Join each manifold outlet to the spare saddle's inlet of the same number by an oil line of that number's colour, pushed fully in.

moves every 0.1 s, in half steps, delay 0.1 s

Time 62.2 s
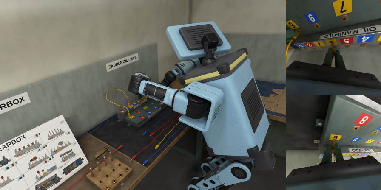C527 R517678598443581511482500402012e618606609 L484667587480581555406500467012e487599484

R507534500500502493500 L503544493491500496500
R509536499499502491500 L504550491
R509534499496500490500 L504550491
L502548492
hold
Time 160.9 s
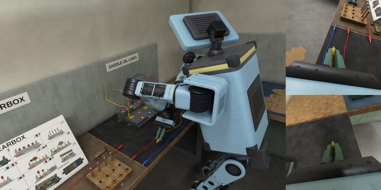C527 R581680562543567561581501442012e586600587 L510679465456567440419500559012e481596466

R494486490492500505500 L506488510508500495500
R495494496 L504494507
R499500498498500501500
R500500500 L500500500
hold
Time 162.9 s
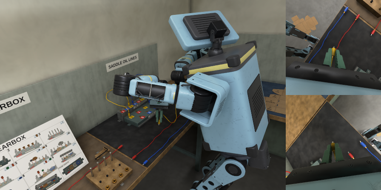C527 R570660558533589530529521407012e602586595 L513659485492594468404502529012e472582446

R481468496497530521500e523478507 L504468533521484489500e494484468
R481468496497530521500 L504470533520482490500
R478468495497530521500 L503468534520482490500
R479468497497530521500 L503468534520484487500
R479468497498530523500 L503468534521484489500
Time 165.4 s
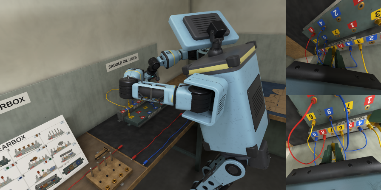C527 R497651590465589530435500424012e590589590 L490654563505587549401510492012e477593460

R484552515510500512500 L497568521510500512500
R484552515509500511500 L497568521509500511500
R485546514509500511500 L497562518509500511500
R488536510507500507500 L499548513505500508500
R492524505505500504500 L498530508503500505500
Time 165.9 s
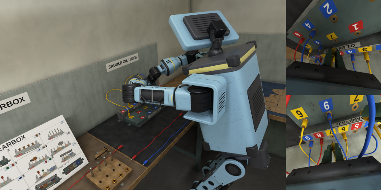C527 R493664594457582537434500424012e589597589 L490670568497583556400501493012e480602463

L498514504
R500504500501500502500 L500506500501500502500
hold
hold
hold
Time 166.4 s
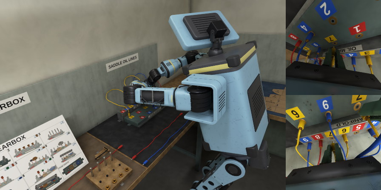C527 R492665594456581538435500424012e589598589 L489672568495582557400499492012e480603464

hold
R499510503 L498508501502500499500
R498518504501500502500 L498516501
R498520501 L498520501
R498512501 L500514500
R500512500 L500514500
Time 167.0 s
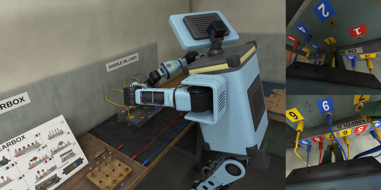C527 R492669595455581538435500424012e589600588 L489675568496582558400500493012e480606464

R500516500e496502498 L500516500e503502505
R503524501499500498500 L501522497498500501500
R506532498497500495500 L501532494496500500500
R508540497496500493500 L500542493492500498500
R509544499495500492500 L501546490
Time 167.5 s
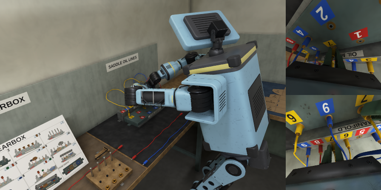C527 R492672595455581538435500424012e588601588 L489677568495581558400499493012e481607465

R511542498 L501540490490498499500
hold
hold
R506520498496500493500 L501520494494500499500
R502502499498500497500 L499502498497500499500
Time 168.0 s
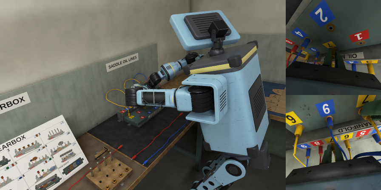C527 R492672595455580539435500424012e588602588 L489678568495581559400499492012e481607464

R502498499 L500498500
R502498499499500498517 L500498500497500499517
hold
hold
hold
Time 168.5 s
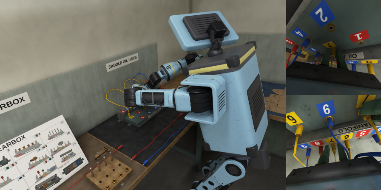C527 R492671594455581539435500424028e588602588 L489678568495581558400500492029e481607464

R500500500 L499502498
R507498493 L501498490
R517490487e509486506 L502490477
R530478476500496493500e514474510 L503474460494502502500
R536466468500492486500e514466510 L505458445488506503500e477452467
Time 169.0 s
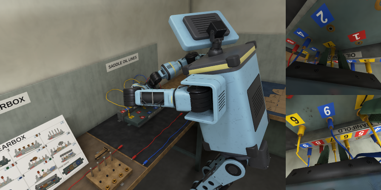C527 R495669593456581539435501424029e590598590 L489676565495582558400500492029e478604460

R536460468500486478500e510460508 L507444436478510507500e480434472
R535454473502480473500e504454502 L508434431470512509503
R533454474502478470500 L513442423466514510500
R533456474501478468500 L517454415464514511506
R536466470503478467500 L522474403464514511500
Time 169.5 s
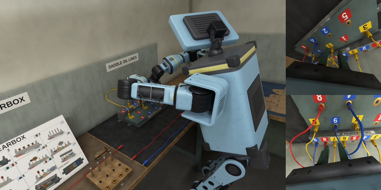C527 R504657585469589534450515415029e592587590 L492661547493592538400491503029e475587454

R541472467504480469503 L524486397464514511509
R545484462502480470500 L524496392464514511500e498460478
R548492460501480468500 L520500393464514511504
R552498460501480468500 L508504393464512511500
R552500460501480468504e489482490 L498510392463512509500
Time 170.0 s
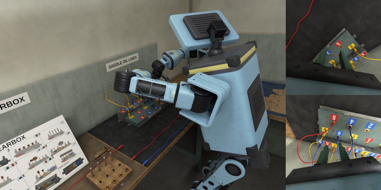C527 R514652576487594532471527408032e591582589 L497657522486598512403484517040e474579449

R551498458502478470500 L486514393463514509500
R551496458504478469500 L477518394464514511500
R552498460503480467500 L471520395466514510500e495492473
R550500459501480468504 L467520396466514510500e496492474
R548506460501480468500 L465522397464512511500e494498475
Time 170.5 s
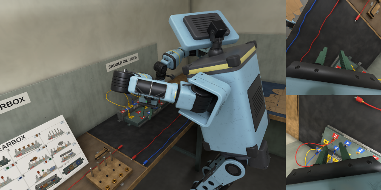C527 R530651564510593534501534406039e587577586 L492662491476595481408484536040e472575440

R549512462501480468500 L465522397464512511500e491514475
R546518464502478470500 L463520398466514510500e487532461
R543526468504478469500 L465520397466514510500e487540456
R539530468504480469500 L463518398467514511500
R539538468501480468500 L466522401467514511500
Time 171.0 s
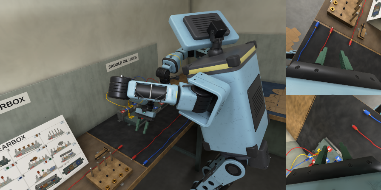C527 R542655555528587541529532410040e580580581 L482667463463582456415489551040e469582430

R538540471501480468500 L469524411467512511500
R537542472502480470500 L473528425469512510500
R537542472502480470500e461522465 L480538446472510508500
R537540472502478470500e458508456 L487544468475510509500
R533540474502478470500e459516455 L494538483483508506500
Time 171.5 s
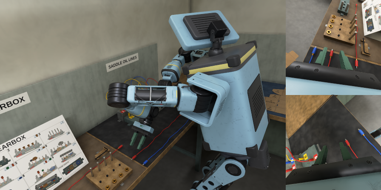C527 R553666547543576549554522419040e570587572 L475676443450563440422497562040e468590432

R530540476502480470500 L497526495490504504500
R524540482502482473500 L500514500
R515540490501484476500 L501506502498500501500
R507540496500486478500
R503538501502486480500
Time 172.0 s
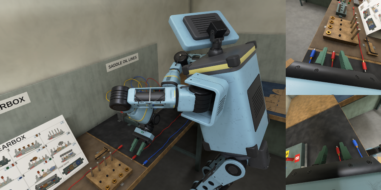C527 R559676542551563559571507430040e562597563 L474681442447557437424499564040e469594435

R501526502500490486500
R500518500499494491500
hold
R500504500502498499500
hold
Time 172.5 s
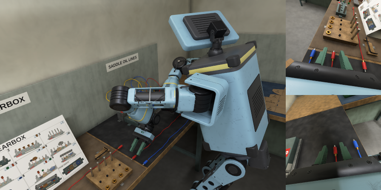C527 R559682542553557562576500435040e561601560 L474681442447557437424499564040e469594435

R500500500
R500500500500502500492 L500500500500500500492
R500504500 L498504501
R500508500500504500483 L494510502500500500484
R500512500500506500500 L492516503
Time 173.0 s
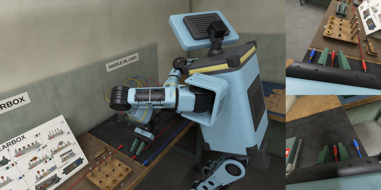C527 R559682542553557563576501435032e561602559 L474681442447557437423499564032e469594435

R502516499500506500500 L495520503499502498500
R502522499 L497522502
R500524500498502501500 L498522501500500500500e502522499
R500522500 L500522500e501524494
R500518500 L500518500e500522493
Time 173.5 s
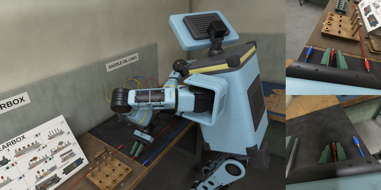C527 R559687542556557560573501432022e561606559 L473687443447557437424500565021e469599436

L500510500e500514496
R498502501 L500504500
L500500500
R500500500500500500479 L500500500500500500479
hold
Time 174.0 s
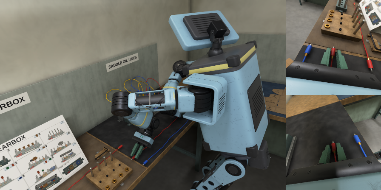C527 R559689542556558560573500432022e561607559 L473688443447557438424500565021e469601435

hold
hold
hold
R499492498 L501490502
R495480496 L505480504502500499500
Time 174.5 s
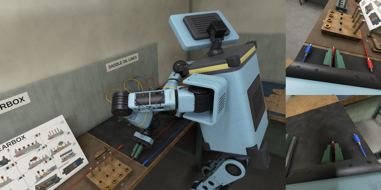C527 R559689542556557560573500432011e561607559 L473688443447557437424500565011e469601435

R491466489496500505500e498468504 L509468511507500496500
R488460484491500508500 L514462515509500492500
R484462482487500513500 L516462518514500489500
R484470482485500514500 L517470520515500486500
R486478485488500510500 L512478516511500488500
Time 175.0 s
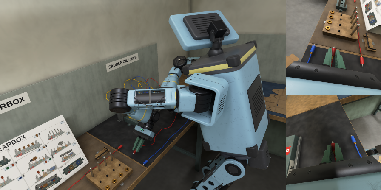C527 R556679538550567555573501432011e562598562 L476679447452567444424500565011e468593429

R490486492493500507500 L506486510507500493500
hold
R499498498498500501500
hold
hold
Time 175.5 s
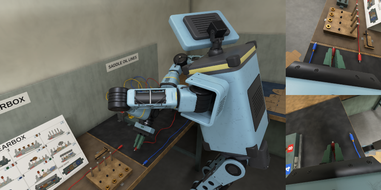C527 R554678537548571552573501432011e563596563 L477677448454570446424500565011e468591427

R498498501498502501500 L502496503503496501500
R497494499496504505500 L504492507506492501500
R493488497493506507500 L505486511509486504500
R490482495489508509500 L507482515512480504500
R489476493485510514500 L510476520516474506500
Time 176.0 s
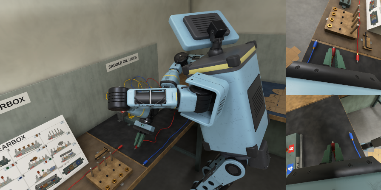C527 R553675536547575546570500429011e565594566 L478674450458573446418495557011e468590426

R489472493484512515500 L511472521519472507500
R487470494484512515500 L512470523520470506500
R484470494482514516500 L513470525520470506500
R484470494482514516500 L512470526520470506500
R486470492482512516500e528478529 L512470526520470506500e502482492
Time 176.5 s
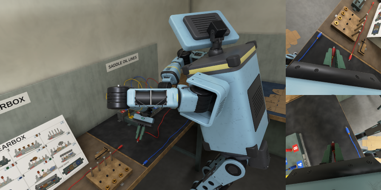C527 R550668535540587530562499422011e571590573 L481667456467580450407482533011e468587423

R486470492484512515500e529478527 L512470526520468506500e502480492
R486470492484512515500e531484526 L511470524519468507500
R484468494482512516500e534488528 L511470524519470507500
R484470494481514515500e534490528 L512472526520470506500
R484470494481514515500 L512472526520470506500
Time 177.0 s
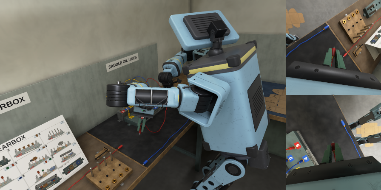C527 R545659533527596509552493415011e581584582 L485658463476588458404472498011e469582420

R484468494484512515500 L510470527520470506500
R484468494484512515500 L510470527520470506500
R484468494482512516500 L510470527519470504500
R484468494482514516500 L509470525519470507500
R484468494482514516500 L509470525519470507500
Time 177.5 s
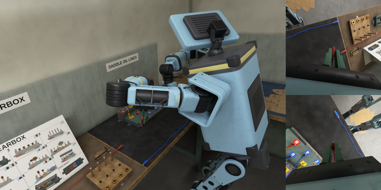C527 R541650531513599490543486411011e589583588 L488650471481593469411471466011e469579418

R484468494482512516500 L510470527520470506500
R482468495484512515500 L510470527520470506500
R479468497484512515500 L508470531520470506500
R474468500483512518500 L501470539520470506500
R463472509483512518500 L489474554521470508500e504480517
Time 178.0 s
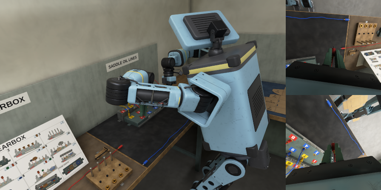C527 R535642530496597474536477409011e597584593 L490642479482597483426475438011e470575418

R448476519486512519500e514504508 L478478571523472509500
R434484530489510516500e501504502 L465484586520478509500
R426490537494508516500 L454490596518482510500
R424498541497506514500 L447496600517486508500
R424500544500504514500 L446500598515488509500
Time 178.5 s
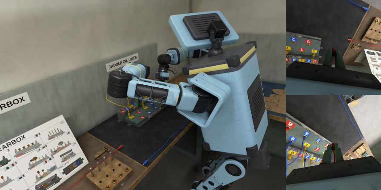C527 R518638538480592467532474409011e597587593 L480638502477597496442483420011e471574430

R425500543500504514500 L445500596515490509500e510502565
R424500541499504513500 L446500598515490509500e513502565
R425500543499504513500 L445498599514490510500e515510569
R425506543499504513500 L445504596513490509500e517516568
R426514540502504515500 L446512591515492509500e518518562
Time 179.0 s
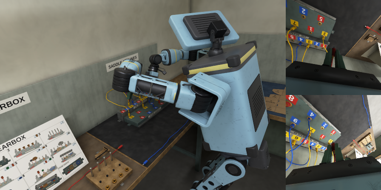C527 R498638549468589466531476408011e590591589 L466638528470595505452489413011e474576448

R430530532505504516500 L447522581516494514500e517524556
R444550519507504515500 L455536559516496514500e510528539
R458564508507502515500 L464550540513498513500
R469566500510500515500 L472552523513498513500
R477572498510500512500e492530491 L480554513510500512500
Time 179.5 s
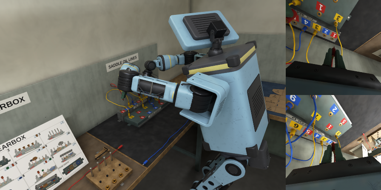C527 R484652554456585472532486406011e584599585 L455647543459590516457496410011e477583458

R479570497509500511500e491526489 L479552508510500512500
R479566497509500511500 L480550510509500511500
R481568496509502511500 L482552509509500511500
R482562497509502511500 L482546509509502511500
R486548497507500507500 L485536507507500507500
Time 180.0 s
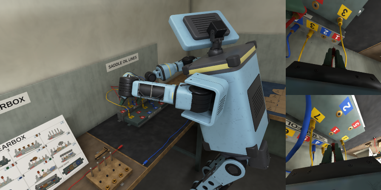C527 R479668553448583479533497406011e581606582 L450660545451584523457499410011e477590458

R491530496505500504500 L490524504503500505500
R496514500502500503500 L497510502
L500504500501500502500
hold
hold
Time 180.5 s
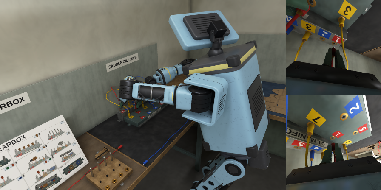C527 R477674553445582481533501406011e580610580 L448664546448582525457500410011e477594459

R500510500 L500508500e502498503
R501518497 L501514502501500502500
R501520497 L501514502
R500514500501500502500 L502514499
R500512500 L500512500
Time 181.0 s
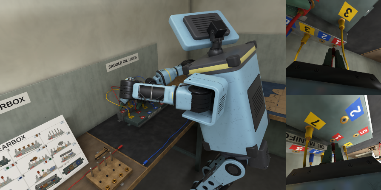C527 R477677552445581481533501406011e580612580 L448667546447581525457500410011e477595459

R501516502 L500516500
R503524501501500497500 L501524497499500498500
R504534500501500494500 L501534494497500495500
R507542500502500492500 L505542492496500493500
R510548501501500490500 L505548492495500492500
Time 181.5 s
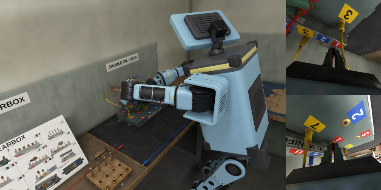C527 R477680552444581482533502406011e580614579 L448670546447581526457501410012e477597460

R510544501 L505542492
hold
hold
hold
hold
R506520501502500492500e494494499 L501520494494500494500
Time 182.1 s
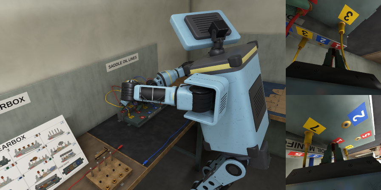C527 R477680553443580482533501405011e580615579 L448670546447580527457501410011e477598460

R501500502500500496500e498486504 L501504497496500498500
R501496502 L501500497
R501496502501498497517 L501498497499500498517
hold
hold
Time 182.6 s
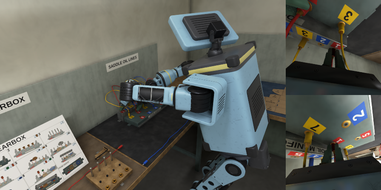C527 R477680553445581481533500406021e580613580 L448670546447581526457501410023e477597459

hold
R502504499
R510500501 L507500496
R520492506499502498500 L520492490498500501500e498484497
R535480514495508496500 L533480484496506500500
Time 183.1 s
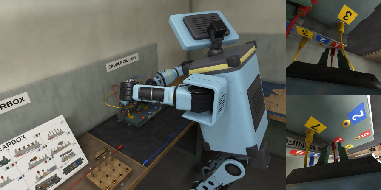C527 R479679553445581481533501406028e582612581 L449669545447581526457500410028e477595459

R545470514491512494500 L540470481494514502500
R539464513486520490500 L537466484489524502500
R530464507481524486500 L530464488488532503500
R525464506479528485500 L524464489485534502500
R526464507480528487500 L524464489485534502500e496462483
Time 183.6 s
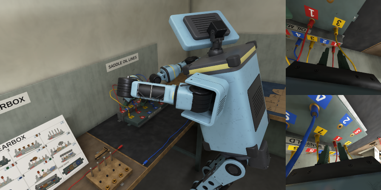C527 R488670556448583480516487402028e590606588 L458660541450582529440492420028e474587453

R528466506480528487500 L526464488485534502500e497462481
R525466503479528485500 L525468487486534504500e497468481
R523474492479528485500 L524474482488532503500e497472476
R521482482479526485503 L523482473485532502503
R518486469480526487500 L524486466485534502500
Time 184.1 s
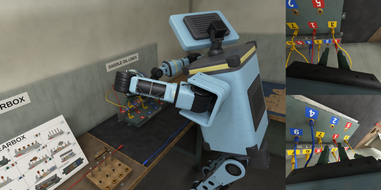C527 R495661556454586477487468406028e594602591 L465651537457584533419480444029e473578447

R519494459480528487500e498490501 L523496462486534504500
R519496455479528485500 L524500459488534503500
R517496456479528485503 L523498457485534502500
R516498454480528487500 L522498456485534502500
R518498453480528487500 L523500457486532504504e497484466
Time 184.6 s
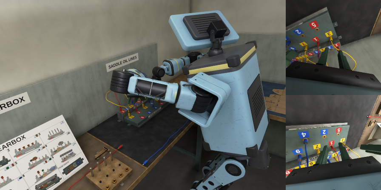C527 R499659547458587473462456419034e593600591 L471649527464587534408472473031e472575439

R518498453479528485500 L523500457486532504500e500482469
R517496456479528485503 L523500457485534502500e499482465
R516498454479528485500 L523500457485534502500
R516498454480528487500 L524498456486534504500
R513498454480528487500 L523498454486534504500
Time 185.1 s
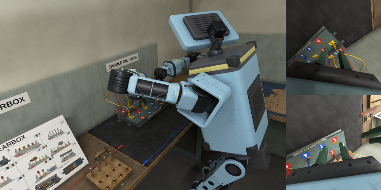C527 R504658534461586467437449441037e592601590 L477649516471590532406467506035e471571429

R510496456478526488503e491502494 L522498456487532501504
R503498456477526486500 L520500457485532502500
R495500458479528485500 L517498456486534504500
R485502462479528485500 L513496456486534504500
R477502465480528487500 L507492455485534502500
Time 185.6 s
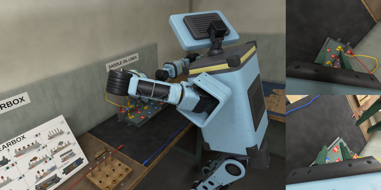C527 R505657521463584460417450473040e588603587 L483648503478593528416467543039e472568418

R471502466480528487500 L501490457485534502500
R469502465480528487500 L497488457486534504500e501510452
R466502465480528487500 L489486457488534503500
R464504466480528487500 L485486455486534504500
R464502466480528487500e471508473 L483484459486534504500
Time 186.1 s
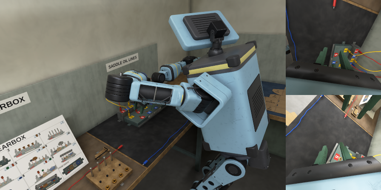C527 R497658512462580454409460505040e580607581 L482645491482596522435472570039e473570406

R467504467480528487500e471508473 L485484457486534504500
R465502468480528487500e474510474 L484484456486534504500
R465504468480528487500e475514471 L484484456486534504500
R465502468480528487500e476512470 L483484459486534504500e508512464
R465504468480528487500e476514470 L483484459486534504500e506522465
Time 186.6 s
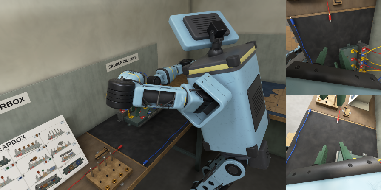C527 R487658503459576450410475535040e573610573 L477640479484598515462480590039e475571395

R464504466480528487500e476514470 L482486457485534502500
R465502468480528487500e478512469 L482482457486534504500
R467500471481524488500e482508471 L482482457486534504500
R473502477485520491500 L485484457486532504500
R482504483489516493500 L485486462488528503500
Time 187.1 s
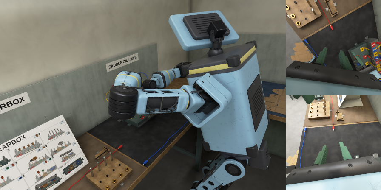C527 R478659494456572446419495559040e567613565 L473636467484599506492492599039e478574386

R488500489493510497500 L485488469490526504500
L489492479492518503500
L494494487494510502500
R500500500500500500500 L498498494
L499500498
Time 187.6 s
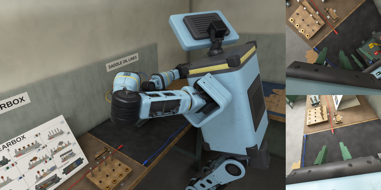C527 R476659492454571446423499564040e566613564 L470633461483598502509500600039e480575382

hold
hold
L500500500 B500502500
B500506500
B500512500
R499502498 B500519500
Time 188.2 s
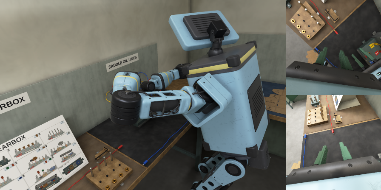C527 R475659491454571446423499564040e565613562 L469633460483598501509500600039e478575380

B500525500
B500530500
L499500498500502500500 B500533500
B501534500
B501534500
